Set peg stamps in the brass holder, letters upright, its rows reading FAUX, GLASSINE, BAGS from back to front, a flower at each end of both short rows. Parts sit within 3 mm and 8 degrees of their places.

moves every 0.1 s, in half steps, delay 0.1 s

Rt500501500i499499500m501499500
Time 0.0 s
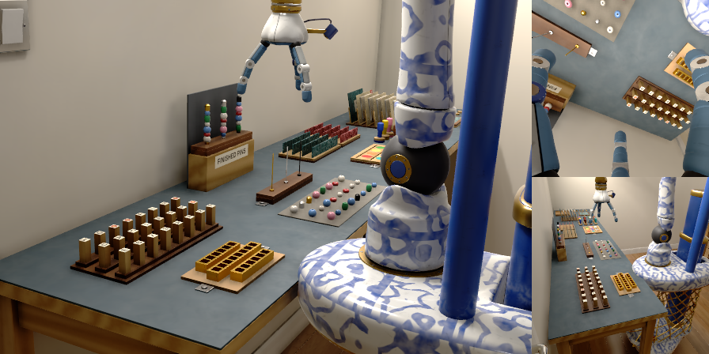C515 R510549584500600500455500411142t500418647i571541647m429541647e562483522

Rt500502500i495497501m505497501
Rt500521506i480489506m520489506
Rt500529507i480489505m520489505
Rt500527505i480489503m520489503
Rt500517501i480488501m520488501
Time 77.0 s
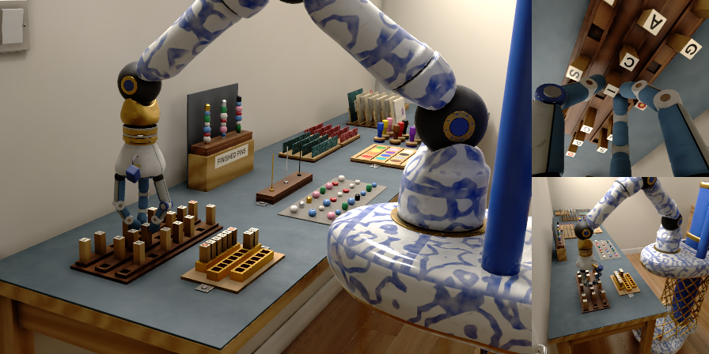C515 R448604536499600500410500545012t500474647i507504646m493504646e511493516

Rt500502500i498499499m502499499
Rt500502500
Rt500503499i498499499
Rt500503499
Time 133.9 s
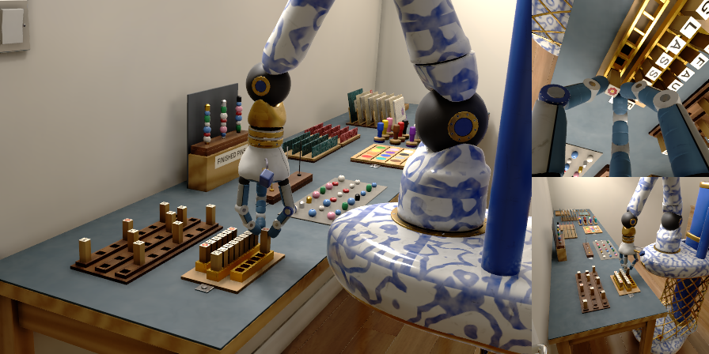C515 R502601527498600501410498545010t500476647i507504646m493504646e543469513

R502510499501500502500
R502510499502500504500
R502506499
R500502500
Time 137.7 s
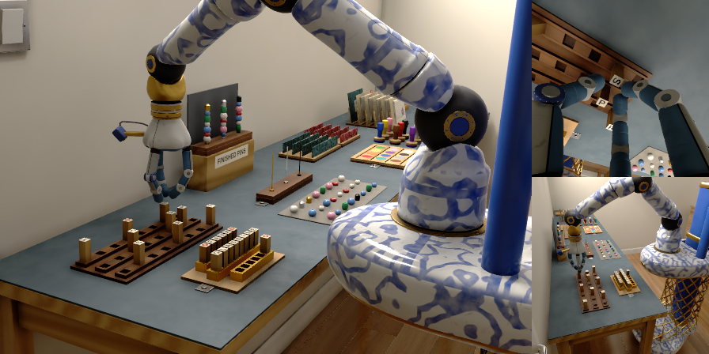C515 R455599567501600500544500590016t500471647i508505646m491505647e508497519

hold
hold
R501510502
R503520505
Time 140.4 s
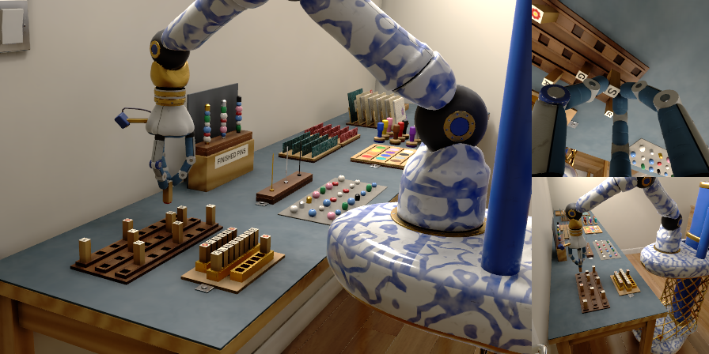C515 R458588564499600500527500596010t500476647i507504646m493504646e516487517

R568494426500430500500
R572498424500428500500
R571500422502426499500
R571500422502426499500
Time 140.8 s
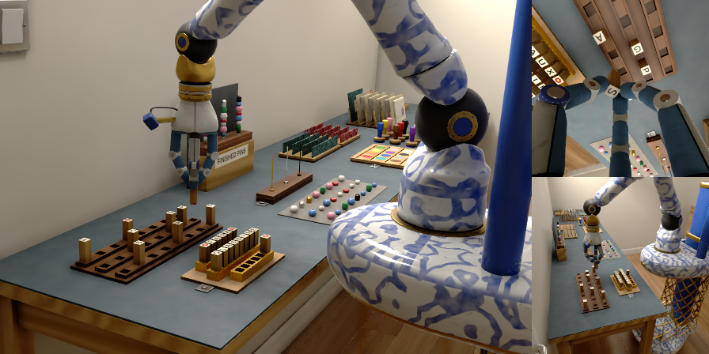C515 R474587548498600501474499597010t500476647i507504646m493504646e532475512

R573500421499428498500
R573500421499430498500
R572500420502432499500
R570506425502438499500
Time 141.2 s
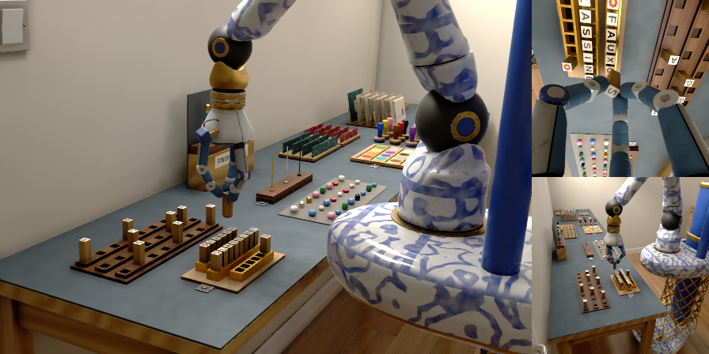C515 R489587530498600501427498569010t500476647i507504646m493504646e548467511

R556528450499456498500
R537550480499474498500
R515552499
R504538507
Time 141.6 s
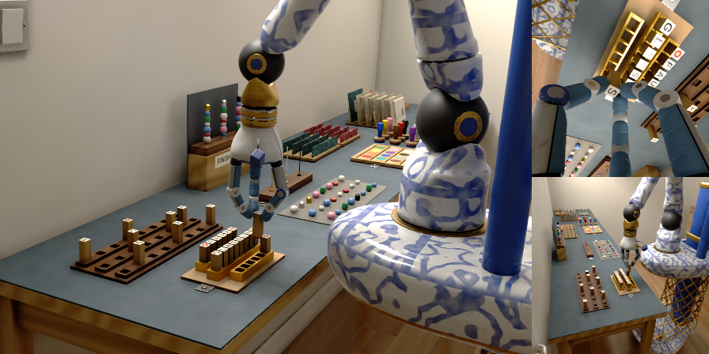C515 R500595521498600501410498544010t500476647i507504646m493504646e548468510

R500518509
R500506504
R500500500
hold
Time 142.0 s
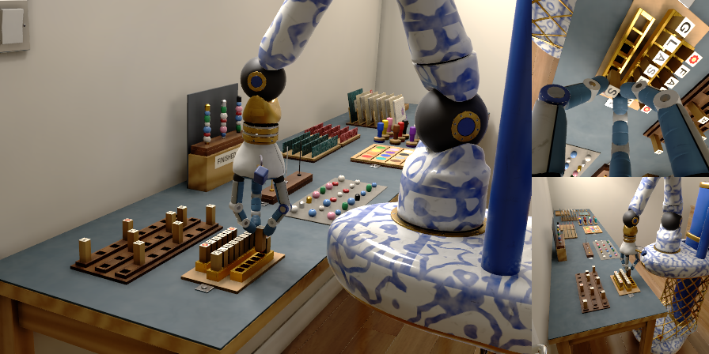C515 R500598522498600501411498545010t500476647i507504646m493504646e545469510

hold
hold
R500504500499498498500
R500508500501496497500
R501506502
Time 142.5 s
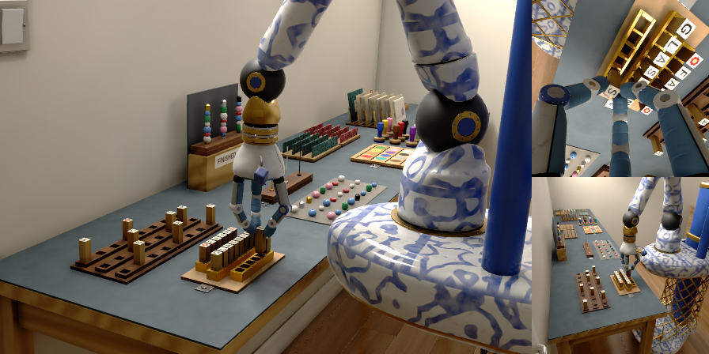C515 R500599522499600501410499543010t500476647i507504646m493504646e544469510

R501504502
R500504500
R500504500
R500504500
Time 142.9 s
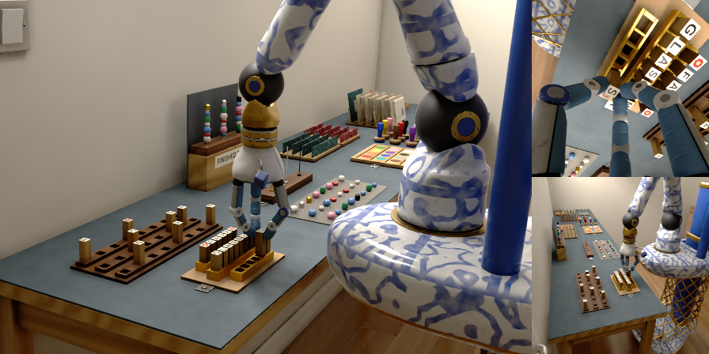C515 R500600522500600501410499543010t500476647i507504646m493504646e543469510

R500506500
R500510500e492504493
R502512499501500502500e492504493
R502512499502498504500e494502496
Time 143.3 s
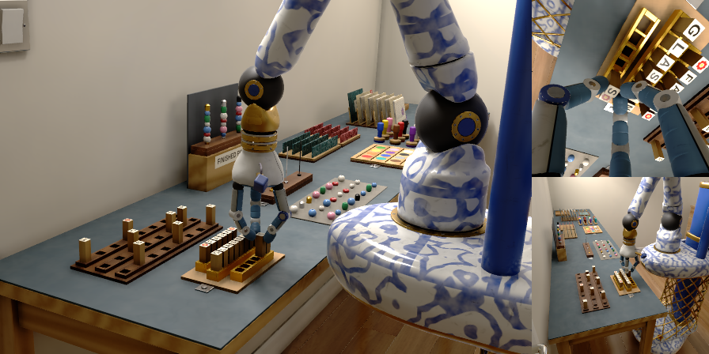C515 R500602522499600501410499543010t500476647i507504646m493504646e541470509

R501510502
R500506500501500502500
hold
hold
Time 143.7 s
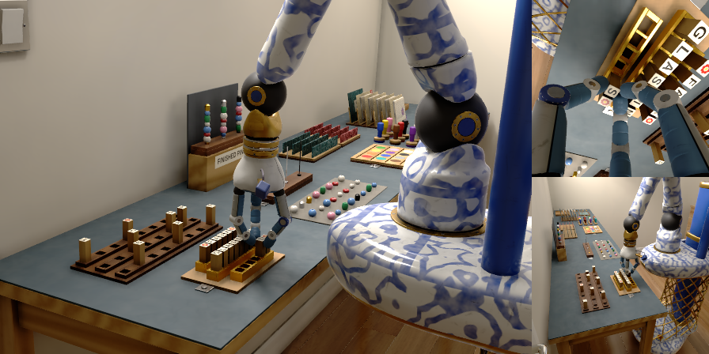C515 R500604522498600502410497543010t500476647i507504646m493504646e540471509

hold
Rt500499500i502501501m499501501
hold
Rt500499500
Rt500499500m499500500
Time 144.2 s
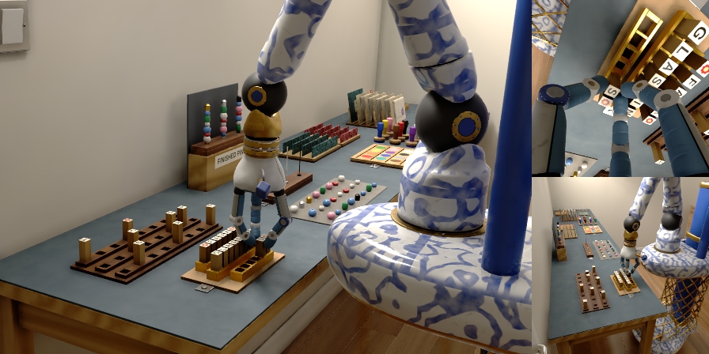C515 R500604522498600502410497543013t500475647i508505647m492505647e540471509

hold
Rt500499500
Rt500499500
Rt500498500
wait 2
Rt500498500
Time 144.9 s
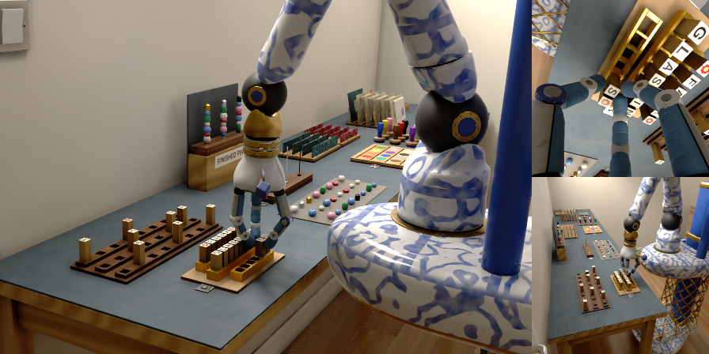C515 R500604522498600502410497543016t500471647i509505647m492505647e540471509

hold
R501496502
R499480503
R494464505500502500500
R478466515498510501500t500501500
R462478528498520501500
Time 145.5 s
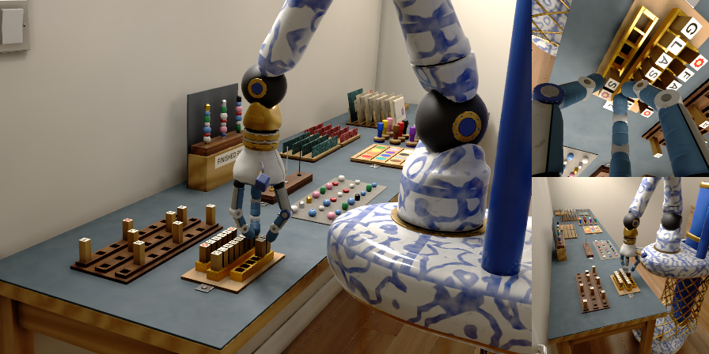C515 R499599523497600502410497544016t500471647i509505647m492505647e545469510

R453490537499536498500
R452496537499552498500
R452500537498560501500
R452500537498562501500
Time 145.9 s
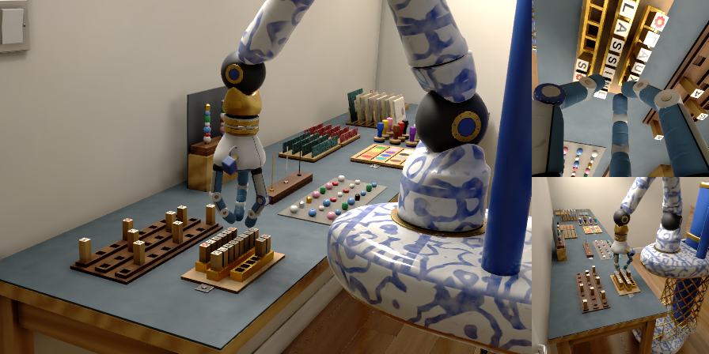C515 R489597531499600501429498570016t500472647i509505647m491505647e537472510

R452500537498564501500
R451500536498564501500
R452500537500564500500
R452500537500564500500
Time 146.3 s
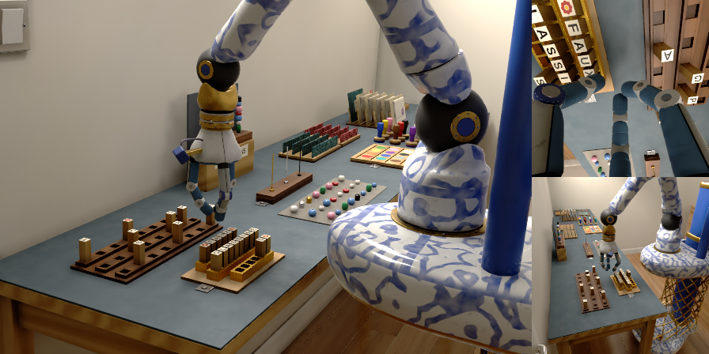C515 R478597540499600501470499596016t500472647i509505647m491505647e527478509

R452500537500564500500e457532490
R452500537498562501500e456536493
R453504535498560501500
R455508536500556500500
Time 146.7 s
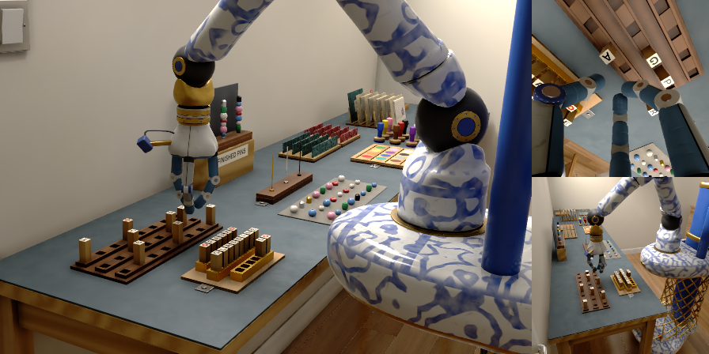C515 R467597548500600500519500598016t500472647i509505647m491505647e518486508

R463510529500540500500
R473512522500524500500
R487508511501512502500
R496502502
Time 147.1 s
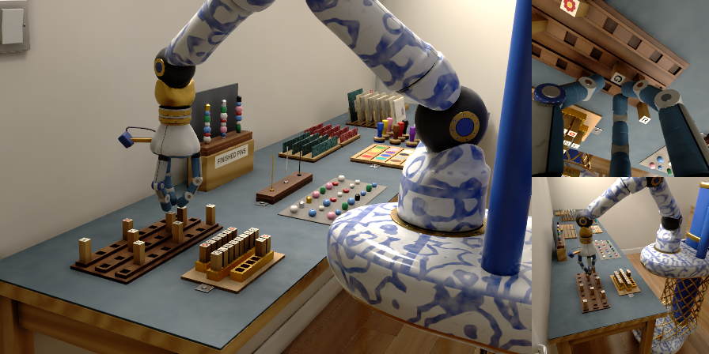C515 R460599554501600500544500590016t500472647i509505647m491505647e512492510

hold
hold
R501512502
R503522505
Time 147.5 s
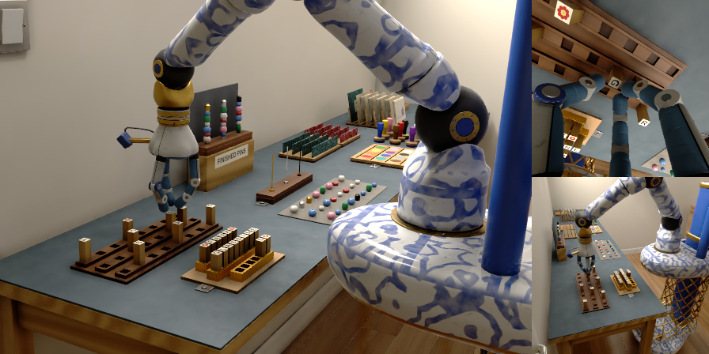C515 R460599554500600500545500589016t500472647i509505647m491505647e512492510

R501522506
R501516502
R500508500
hold
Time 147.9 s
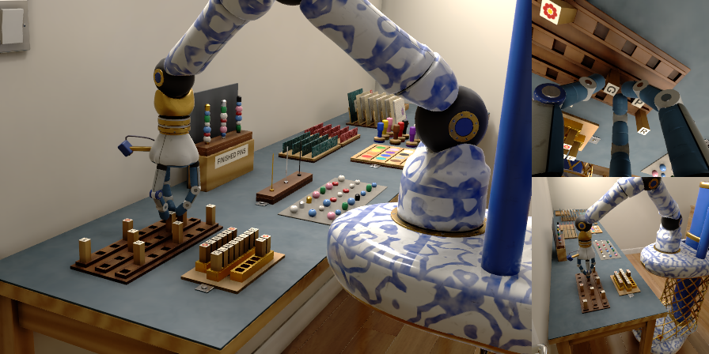C515 R460604554500600500545500589016t500472647i509505647m491505647e510494511

R500500500
hold
Rt500502500i498499499m502499499
hold
Rt500502500m502499499
Rt500502500i498499499m502499499
Rt500502500m502499499
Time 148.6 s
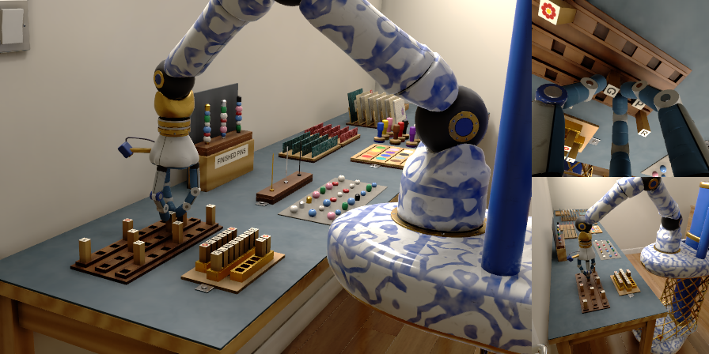C515 R460604555500600500545500589012t500474647i507504646m493504646e510494511

Rt500502500i498499499m502499499
Rt500503500
Rt500503499m502499499
hold
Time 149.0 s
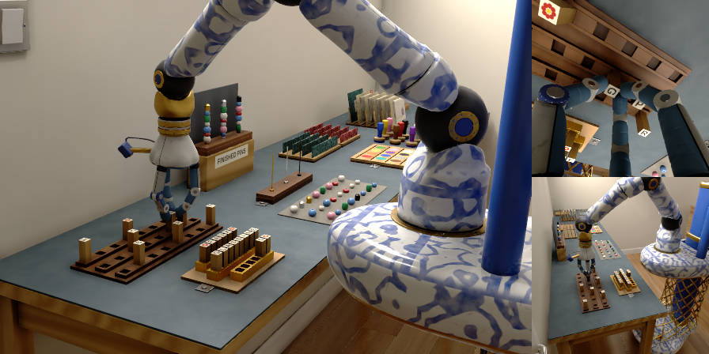C515 R460604554500600500545500589011t500476647i507504646m493504646e510494511

hold
Rt500502499
R500488500
R500466500500498500500t500503499
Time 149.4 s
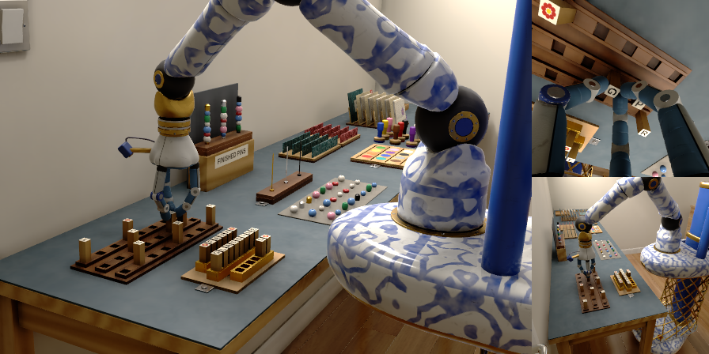C515 R460604555500600500545500589010t500476647i507504646m493504646e510494511

R503442496500490500500
R509426491500474500500
R524434477500456500500
R544460458502440499500
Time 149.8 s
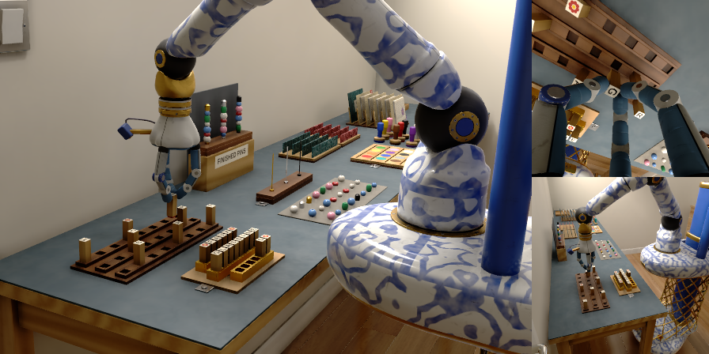C515 R461591553499600500532500595010t500477647i507504646m493504646e519485509

R555482444502432499500
R558494438500428500500
R560500437499428498500
R562500436501428497500
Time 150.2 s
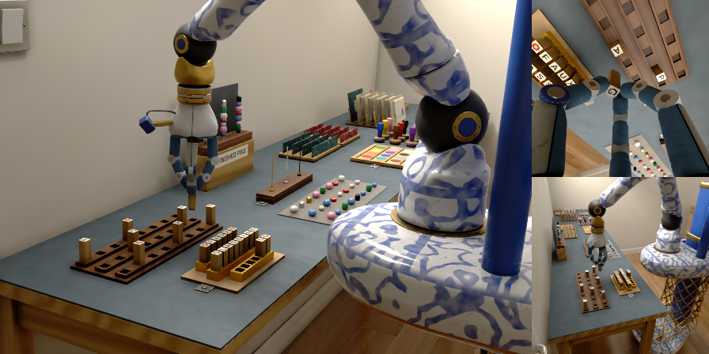C515 R473587540499600500480499598010t500477647i507504646m493504646e533475508

R562500436502428499500
R562500436500428500500
R562500436499430498500
R563500433501434497500
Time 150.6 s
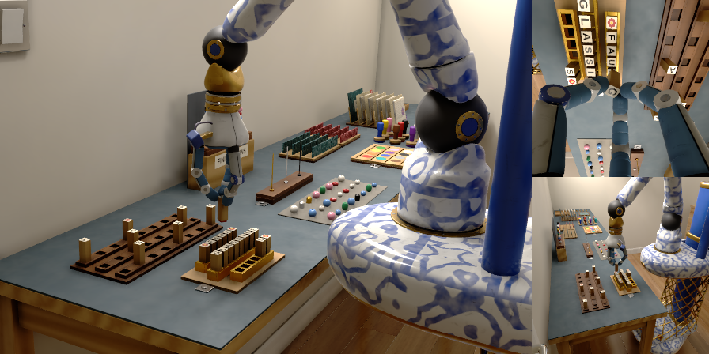C515 R487587526498600501431498572010t500477647i507504646m493504646e546468508

R555516448501448497500
R539542474499468498500
R521552496497484499500
R508544507
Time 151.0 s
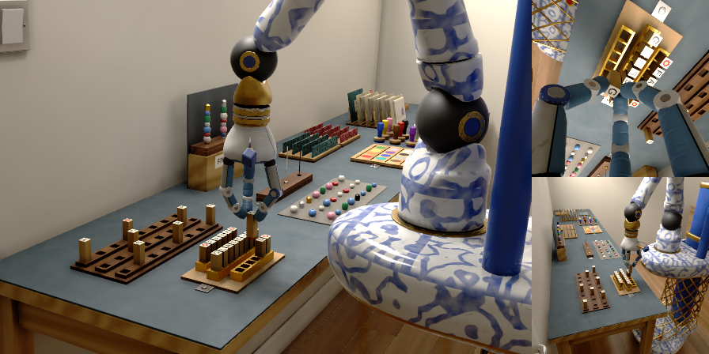C515 R497593517499600501411499545010t500477647i507504646m493504646e548468508

R503528510500500500500
hold
hold
R500500500
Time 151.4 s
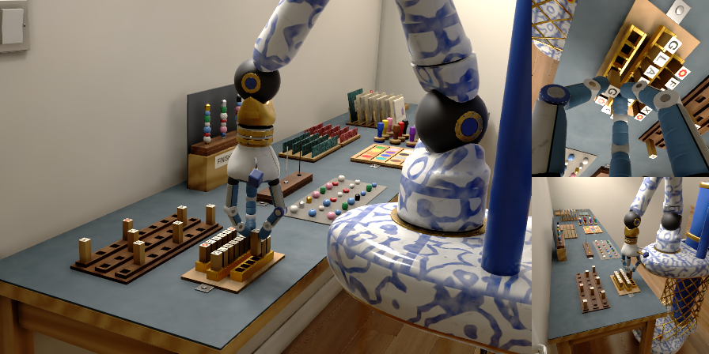C515 R498598518499600501410499544010t500477647i507504646m493504646e544469507

hold
R500502500500498500500
R500504500501496502500
R500506500501496502500
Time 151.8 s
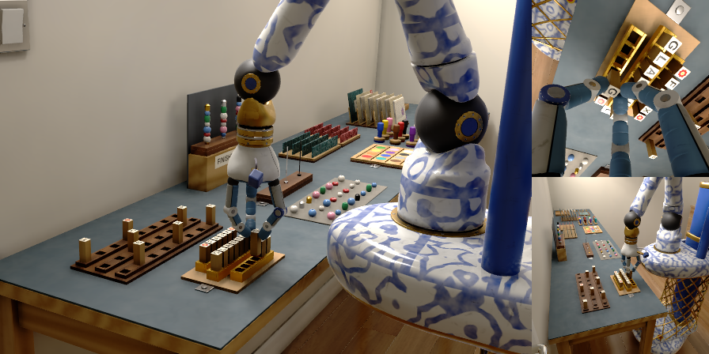C515 R498599518499600501410499543010t500477647i507504646m493504646e544469507

hold
R503504501
R503504501
R500504500
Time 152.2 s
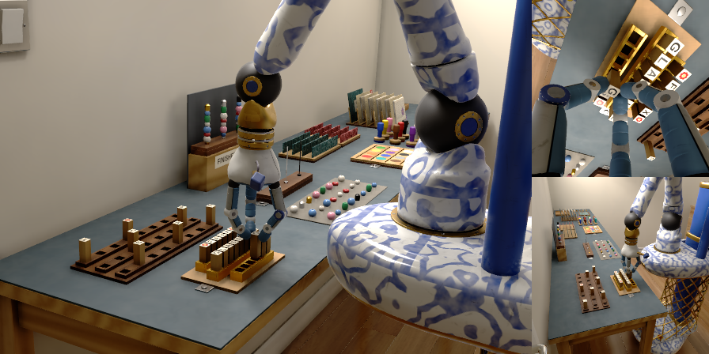C515 R498600518498600501409498542010t500477647i507504646m493504646e543470507

R500506500
R500508500501498502500
R500510500
R500512500501500502500
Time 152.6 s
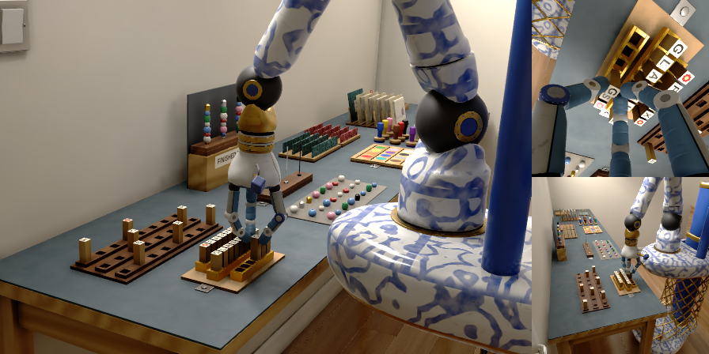C515 R498602518497600501409497541010t500477647i507504646m493504646e542470507

R500512500502502504500
R502508499
hold
hold
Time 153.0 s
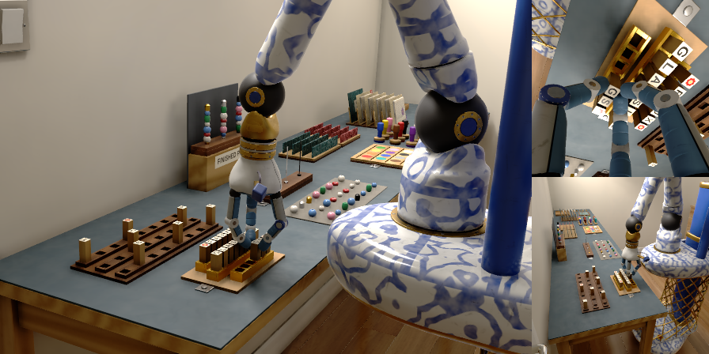C515 R498604518496600502409495542010t500477647i507504646m493504646e541471507

hold
Rt500499500i502500501m499501500
hold
hold
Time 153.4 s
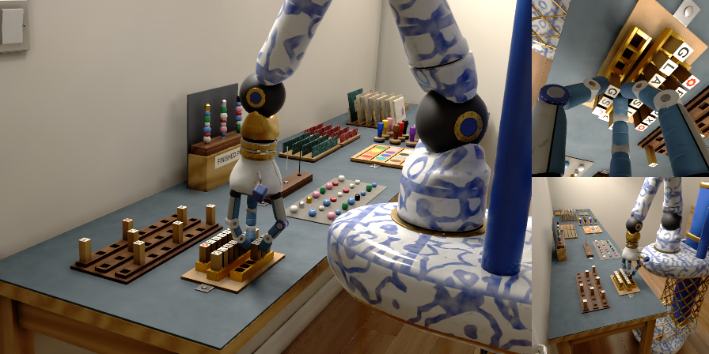C515 R498604518496600502409495542012t500476647i508505647m492505646e541471507

Rt500499500m499500500
hold
Rt500499500
Rt500499500
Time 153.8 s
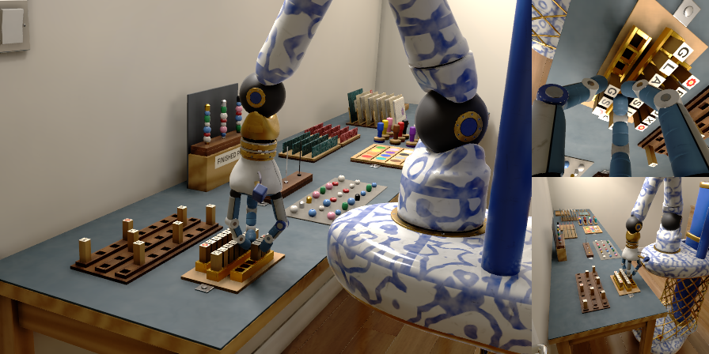C515 R498604518496600502409495542014t500475647i509504647m492505646e541471507

Rt500499500
Rt500498500
hold
hold
Rt500499500
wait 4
R499480503
R494462505
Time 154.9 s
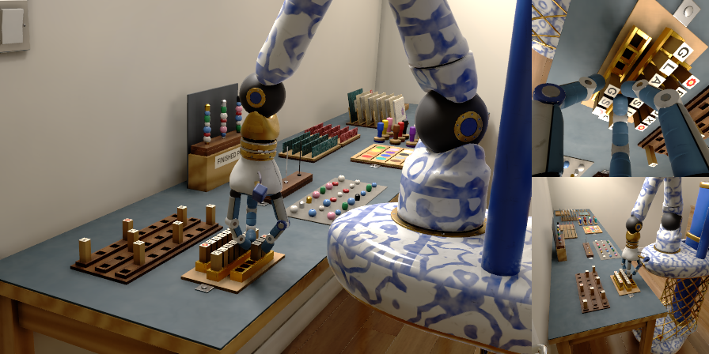C515 R498603518496600502409495542015t500472647i509504647m492505646e542470507

R484466512500508500500
R470478520500520500500
R462490523497536499500e478510491
R461498526497552499500
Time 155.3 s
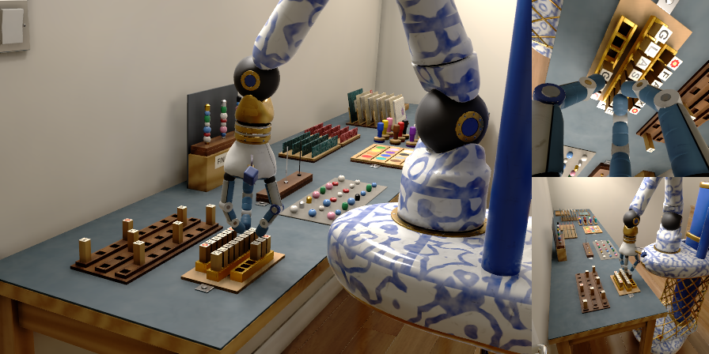C515 R492597522496600502417496555015t500472647i509504647m492505646e543470507

R460500527497560499500
R460500527497564499500
R461500526497564499500
R461500524498564501500
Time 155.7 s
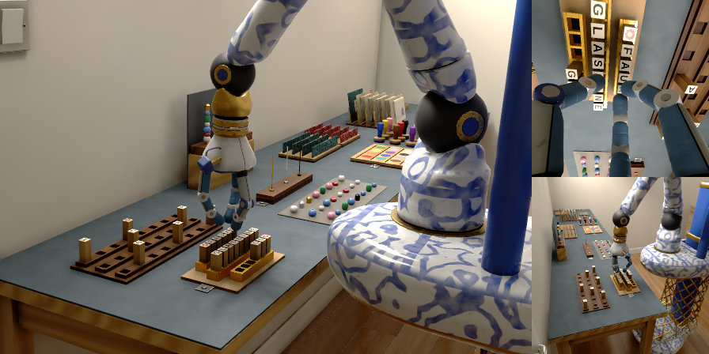C515 R485597527498600501447498585015t500472647i509504647m492505646e535474505

R460500527498564501500
R461500526497564499500
R461500526499564498500
R460500527500564500500
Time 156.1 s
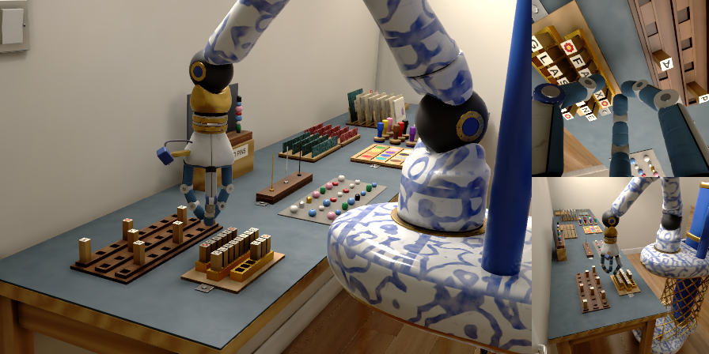C515 R476597533499600500494500600015t500472647i509504647m492505646e527479503

R461504526500562500500
R463508525499556498500
R468510520500540500500
R475510517500526500500
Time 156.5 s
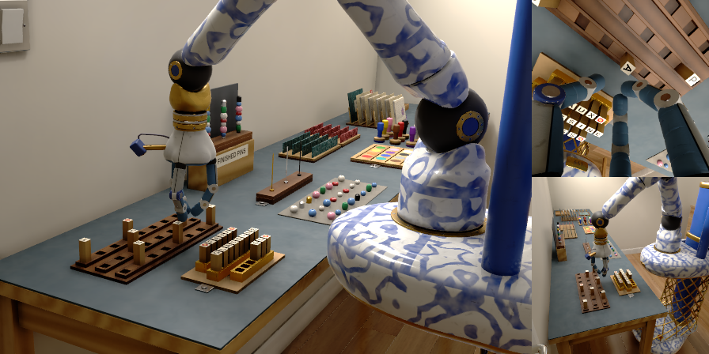C515 R467598539500600500537500593015t500472647i509504647m492505646e519486501

R487506509
hold
R500500500501500502500
hold
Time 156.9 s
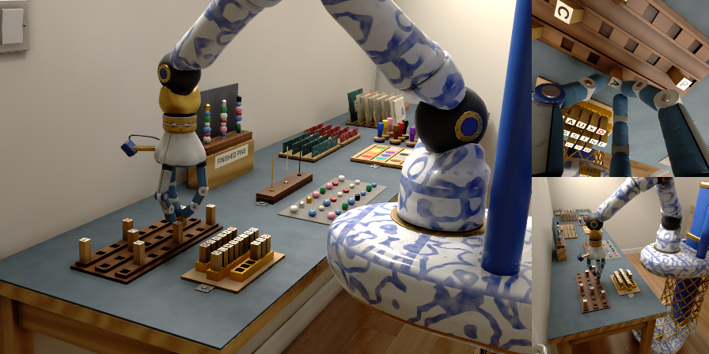C515 R465599540500600500545500589015t500472647i509504647m492505646e517487502

hold
R502510504
R501520506
R500522504
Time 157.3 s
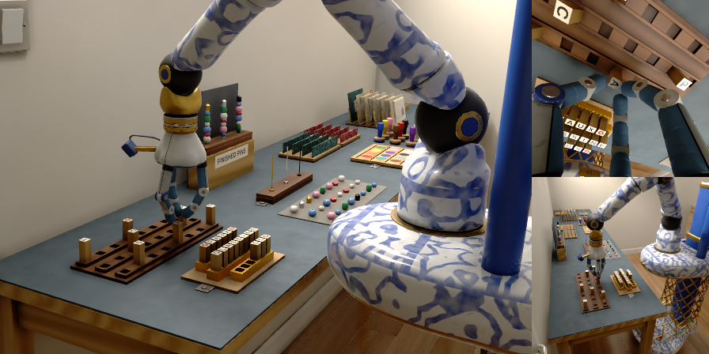C515 R465601541500600500545500589015t500472647i509504647m492505646e516488502

R501518502
R500510500
Re497504495
R500500500
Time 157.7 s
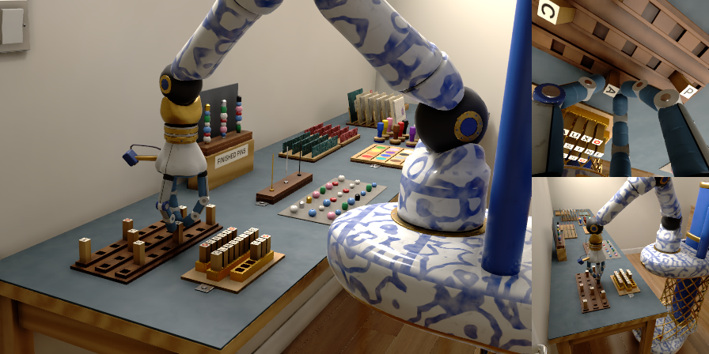C515 R465604541500600500545500589015t500472647i509504647m492505646e515490502

hold
Rt500501500i497499499m502499499
hold
Rt500501500
Rt500502500i498499499m502499499
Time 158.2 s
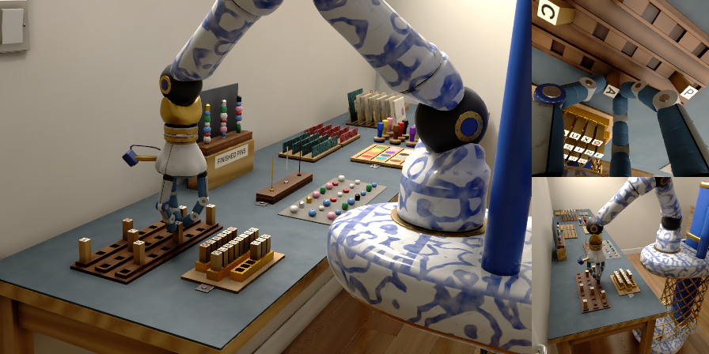C515 R465604541500600500545500589013t500473647i507504646m492504646e514490502

Ri498499499
hold
Rt500502500
Ri498499499
Rt500502500
Rt500503499
hold
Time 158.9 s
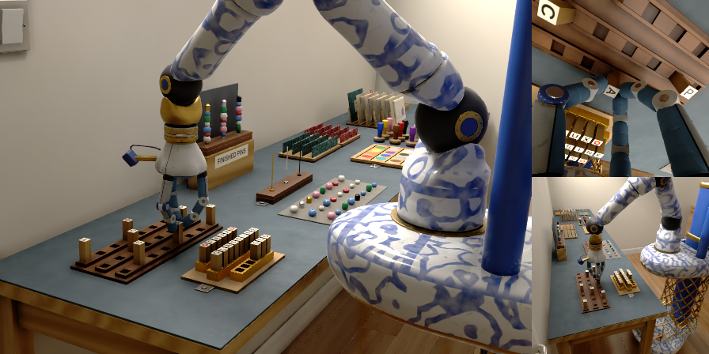C515 R465604541500600500545500589011t500475647i507503646m493504645e514490502

Rt500503499
Rt500503499
R500496500
R500476500
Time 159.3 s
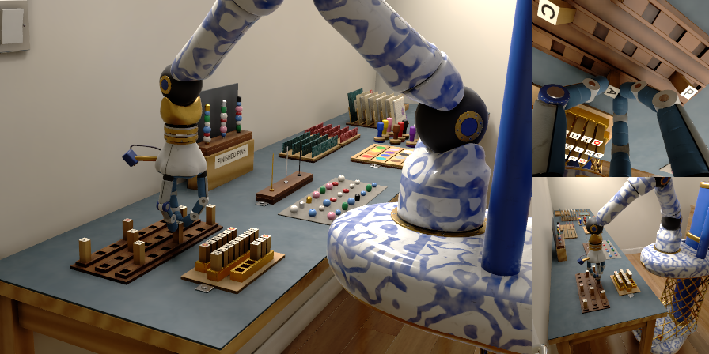C515 R465604541500600500545500589010t500476647i507504646m493504645e515490502

R500456500500496500500
R503440496498482501500
R508434494500466500500
R523446479500448500500
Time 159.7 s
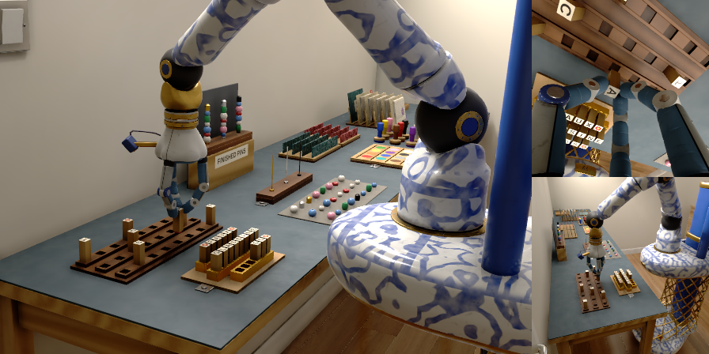C515 R466592541499600500532500595010t500476647i507504646m493504645e522483502

R538466463500434500500
R547484455502430499500
R549496451502428499500
R552500447500428500500
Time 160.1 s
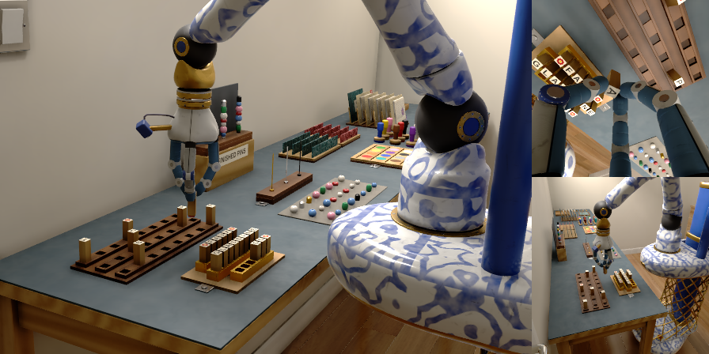C515 R474587533499600501487499599010t500476647i507504646m493504645e534475503

R553498449500428500500
R552498447500428500500
R552500447502430499500
R555502448501432497500
